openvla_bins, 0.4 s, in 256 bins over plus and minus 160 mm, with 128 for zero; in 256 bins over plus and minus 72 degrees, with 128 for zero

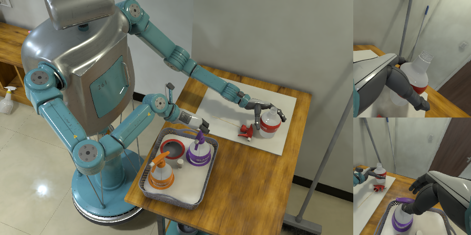R 79 29 1415, 29 27 92, 85 37 -37, 42, tips 15 18 124, 21 75 126, 4 75 125. L 404 26 1625, 36 88 -29, -92 29 -26, 96, tips 15 17 120, 21 -111 122, 4 -111 123. Base. Camera 2151, 0 -64 -77

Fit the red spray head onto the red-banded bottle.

128 128 128 128 128 128 112 128 128 128 128 128 128 128 128 128 130 133 126 128 128 128 255 128 126 129 128 131 129 128 133 129 128 128 128
